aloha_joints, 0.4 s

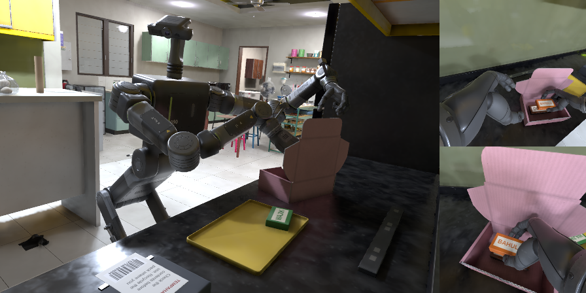R joints 71 -1 -63 90 24 -85 96, 544 161 102, 12 51 -85, 97 -23 0, 42, tips 15 17 124, 24 74 126, 6 73 125, -10 42 56, -22 42 51. L joints 74 60 -23 79 97 -87 26, 537 366 282, -4 -67 -74, -100 5 0, 60, tips 15 -9 124, 24 -84 126, 6 -84 125, -10 -40 66, -21 -39 60. Torso joints 227. Base. Camera 999 -776 371, -65 73 -23, 73 68 8
[1.285, 1.039, -0.407, 1.375, 1.685, -1.525, 0.455, 0.62, 0.015, -0.009, 0.124, 0.024, -0.084, 0.126, 0.006, -0.084, 0.125, -0.010, -0.040, 0.066, -0.021, -0.039, 0.060, 1.242, -0.015, -1.103, 1.565, 0.421, -1.482, 1.676, 0.43, 0.015, 0.017, 0.124, 0.024, 0.074, 0.126, 0.006, 0.073, 0.125, -0.010, 0.042, 0.056, -0.022, 0.042, 0.051, 0.227, 0.000, 0.000, 0.000]

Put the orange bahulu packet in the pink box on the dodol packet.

[1.285, 1.039, -0.407, 1.374, 1.685, -1.525, 0.455, 0.62, 0.015, -0.009, 0.124, 0.024, -0.084, 0.126, 0.006, -0.084, 0.125, -0.010, -0.040, 0.066, -0.021, -0.039, 0.060, 1.152, 0.003, -1.150, 1.551, 0.343, -1.399, 1.694, 0.28, 0.015, 0.027, 0.123, 0.023, 0.069, 0.125, 0.006, 0.066, 0.123, -0.011, 0.042, 0.056, -0.022, 0.042, 0.051, 0.227, 0.000, 0.000, 0.000]
